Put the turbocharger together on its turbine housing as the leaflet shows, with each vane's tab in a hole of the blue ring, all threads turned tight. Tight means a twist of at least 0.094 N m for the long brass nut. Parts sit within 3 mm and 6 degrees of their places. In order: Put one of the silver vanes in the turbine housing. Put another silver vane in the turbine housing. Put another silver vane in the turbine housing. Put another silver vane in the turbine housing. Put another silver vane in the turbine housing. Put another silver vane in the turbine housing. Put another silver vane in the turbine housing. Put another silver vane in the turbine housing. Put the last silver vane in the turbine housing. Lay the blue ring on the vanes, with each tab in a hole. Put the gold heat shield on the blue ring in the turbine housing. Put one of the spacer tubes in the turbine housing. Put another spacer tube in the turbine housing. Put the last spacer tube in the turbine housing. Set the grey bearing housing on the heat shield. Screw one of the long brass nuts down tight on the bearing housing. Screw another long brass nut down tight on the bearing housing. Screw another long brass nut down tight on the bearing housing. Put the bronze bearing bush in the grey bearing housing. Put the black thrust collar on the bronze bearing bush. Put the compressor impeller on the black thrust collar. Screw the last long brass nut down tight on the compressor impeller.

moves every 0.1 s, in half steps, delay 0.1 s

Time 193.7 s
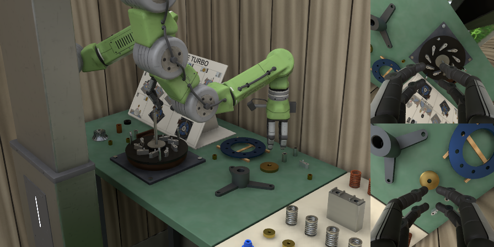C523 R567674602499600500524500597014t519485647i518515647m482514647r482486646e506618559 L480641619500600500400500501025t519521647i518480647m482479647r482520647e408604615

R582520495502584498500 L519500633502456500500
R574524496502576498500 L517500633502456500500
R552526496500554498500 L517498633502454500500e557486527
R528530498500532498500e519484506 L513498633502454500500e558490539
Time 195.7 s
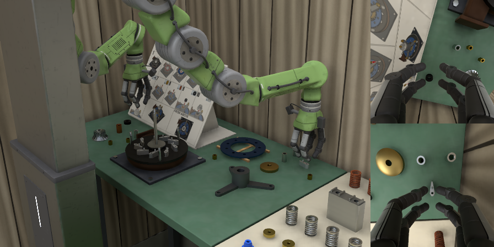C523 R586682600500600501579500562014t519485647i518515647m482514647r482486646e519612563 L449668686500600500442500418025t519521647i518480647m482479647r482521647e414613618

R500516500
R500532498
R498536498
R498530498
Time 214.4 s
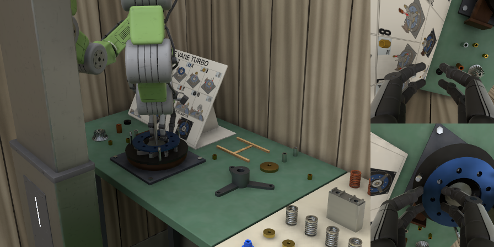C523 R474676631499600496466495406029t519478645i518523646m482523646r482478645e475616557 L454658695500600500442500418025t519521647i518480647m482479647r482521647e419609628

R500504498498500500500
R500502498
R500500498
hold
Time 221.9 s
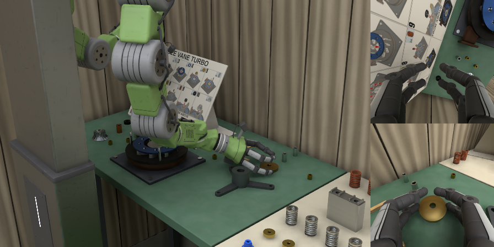C523 R558688600592539499499500400007t518486642i518509640m482535646r482467646e475624539 L467648687500600500442500418025t519521647i518480647m482479647r482521647e422605628

Rm500491500r500507500
R500502496m500490499r500509499
Rm500489499r500510499
R500498496m500488499r500511498
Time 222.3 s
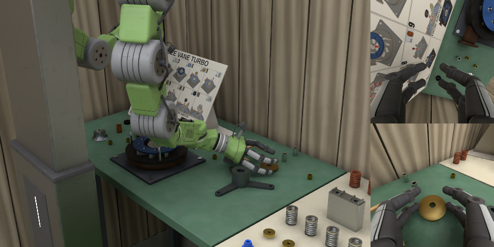C523 R558688600592539499499500400042t518471647i518529647m482535647r482465648e475624539 L467648687500600500442500418025t519521647i518480647m482479647r482521647e422605628

R494480499500498500500m500487499r500512498
R484458501500496500500m500486498r500513498
R455440508500492502500m500485497r500514497
R425432512500486504500m500485497r500515497
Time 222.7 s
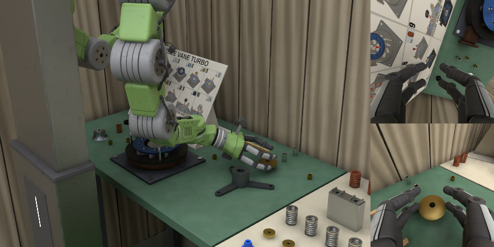C523 R554681601592540502502500400042t518471647i518529647m482534648r482465648e473623534 L467648687500600500442500418025t519521647i518480647m482479647r482521647e422605628

R405432516500482504500m500484496r500516496
R397434519500482502500m500483496r500517496
R395436521500480502500m500482496r500518496
R396436523498480502500m500481495r500519496
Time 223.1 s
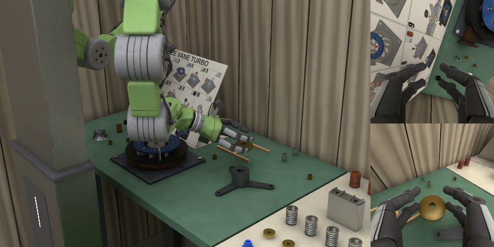C523 R533667605590542514515500401042t518471647i518529647m482534648r482466647e475619523 L467648687500600500442500418025t519521647i518480647m482479647r482521647e422605628

R393438521498480500500r500520495
R393438521500480500500m500480495r500521495
R393438521502480500500m500479495r500522495
R391436521502480498500m500478494r500523494
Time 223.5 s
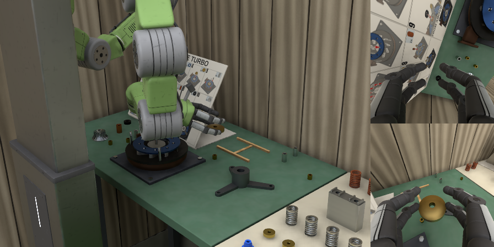C523 R511654610586543527530501405042t518471647i518529647m482534647r482466647e481615521 L467648687500600500442500418025t519521647i518480647m482479647r482521647e422605628

R391436521500480496500r500524494
R394438523502482498500m500477494
R397444521502482498500m500476493r500525493
R403454518502482496500r500526493e487486541 Le500502500
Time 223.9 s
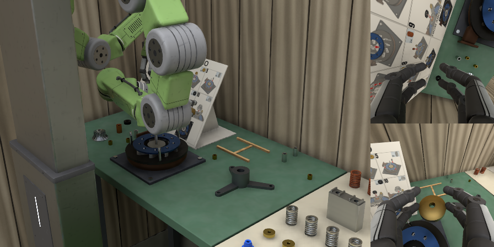C523 R489642615582541539543501410042t518471647i518529647m482533647r482466647e483614528 L467648687500600500442500418025t519521647i518480647m482479647r482521647e422605628

R425476514502486496500m500475492r500527492
R451498510500492498500m500474492r500528492
R476506504r500529492
Rm500473492r500530491
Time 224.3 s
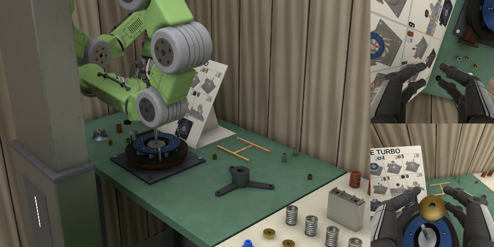C523 R478640618580539545549500413042t518471647i518529647m482533647r482466647e480613533 L467648687500600500442500419025t519521647i518480647m482479647r482521647e422606628

Rm500472492
Rm500471491r500531490
R496498498r500532490
R480500498m500470491r500533490
R464500499m500469491r500533489
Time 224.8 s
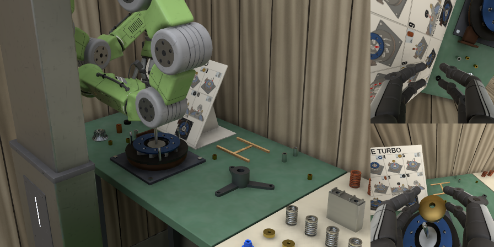C523 R477640618580539545549500413042t518471647i518529647m482533647r482466647e480613534 L467648687500600500442500418025t519521647i518480647m482479647r482521647e422606628

R458502500m500468490r500534489
R464504499r500535488
R480510498m500467490r500536488
R494514497m500466489r500536487
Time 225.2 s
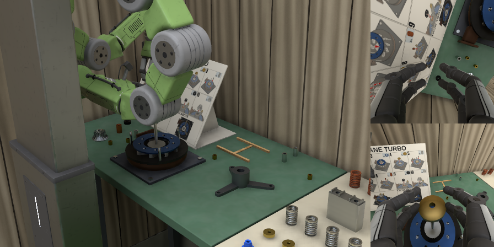C523 R470641618580539545549500413042t518471647i518529647m482533647r482466647e476613538 L466648687500600500442500418025t519521647i518480647m482479647r482521647e422606628

R500526496r500537487
R500538498m500465489r500538486
R500556498m500464488
R498572498r500539486
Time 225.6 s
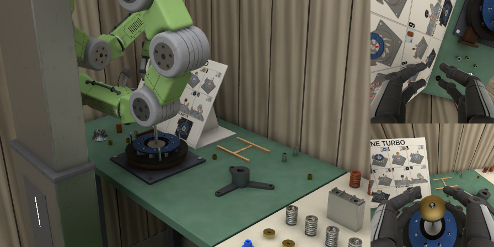C523 R470649618580539545549500413042t518471647i518529647m482533647r482466647e476615538 L467648687500600500442500418025t519521647i518480647m482479647r482521647e422606628

R498584498m500463488r500540485
R498584498m500462487
R500572498r500541485
R500556496m500461486r500541484
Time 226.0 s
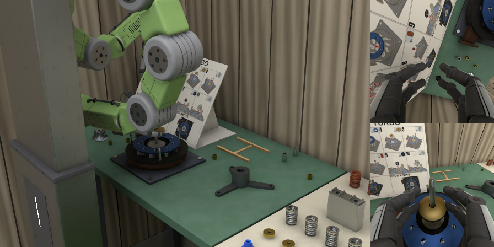C523 R470665618581539545549500413042t518471647i518529647m482534647r482467647e473619541 L467648687500600500442500418025t519521647i518480647m482479647r482521647e422606628

R500538496m500460486
R500522498m500460485
R500510498
Rm500459485
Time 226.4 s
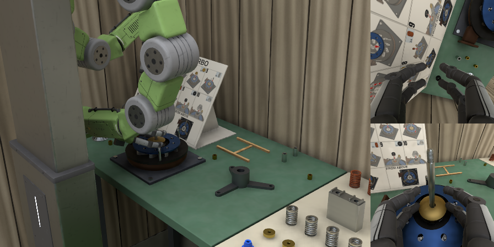C523 R470671618580539545549500413042t518471647i518529647m482534647r482467647e472620541 L467648687500600500442500418025t519521647i518480647m482479647r482521647e422606628

hold
hold
Rt500494500i500507500m500465487r500535487
Rt500489500i500511500m500470489r500530489
Ri500510500m500471490r500529490
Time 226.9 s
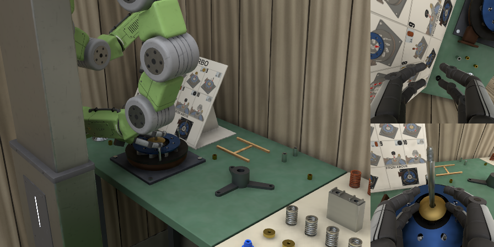C523 R470671618580539545549500413053t518465647i518534647m482533647r482466647e473620541 L467648687500600500442500418025t519521647i518480647m482479647r482521647e422606628

Rm500472491r500528490
Rm500473491r500527491
Rm500475492r500526491
Rm500476492r500525492
Rm500477493r500524493
Rm500478494r500522493
Rm500479494r500521494
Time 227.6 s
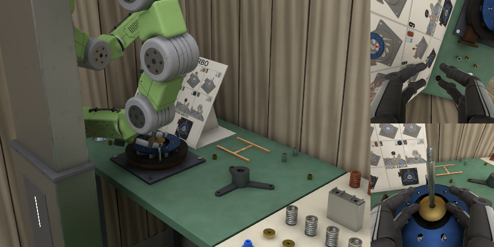C523 R470671618580539545549500413064t518460647i518540647m482534646r482466646e473620541 L467648687500600500442500418025t519521647i518480647m482479647r482521647e422606628

Rm500481495r500520494
Rm500482495r500519495
Rm500483496r500518496
Rm500484496r500517496
Rm500485497r500516497
Rm500486497r500515497
Rm500487498r500514497
Rm500489498r500513498
Rm500490498r500512498
Rm500491499r500510498
Rm500492499r500509499
Rm500493499r500508499
Rm500494499r500507499
Rm500495499r500506499
Rm500496500r500505500
Rm500497500r500504500
Rm500498500r500503500
Rm500498500r500502500
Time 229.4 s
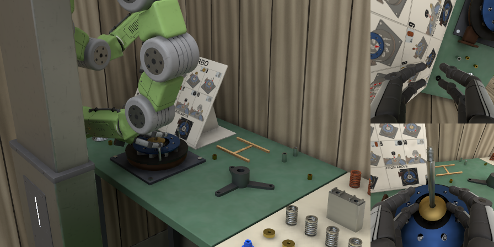C523 R470671618580539545549500413064t518460647i518540647m482536646r482465646e473620541 L467648687500600500442500418025t519521647i518480647m482479647r482521647e422606628

Rm500499500r500501500
Rm500500499r500500499
Rm500501500r500499500
Rm500502500r500498500
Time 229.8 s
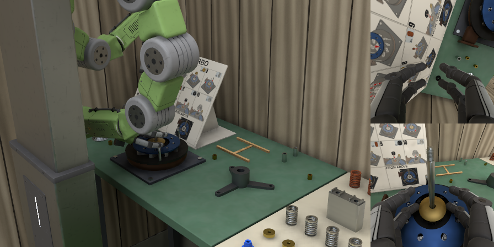C523 R470671618580539545549500413064t518460647i518540647m482537646r482463646e473620541 L467648687500600500442500418025t519521647i518480647m482479647r482521647e422606628

Rm500504501r500497501
Rr500496500
Rm500503500
Rm500503500
R500488498m500503500
R500466498m500504500
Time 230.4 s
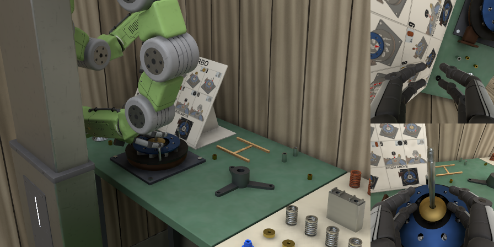C523 R470671618580539545549500413064t518460647i518540647m482539647r482460646e473620541 L467648687500600500442500418025t519521647i518480647m482479647r482521647e422606628

R504438500m500502500
R510412503m500500499
R529406514m500499500
R563426527500500502500
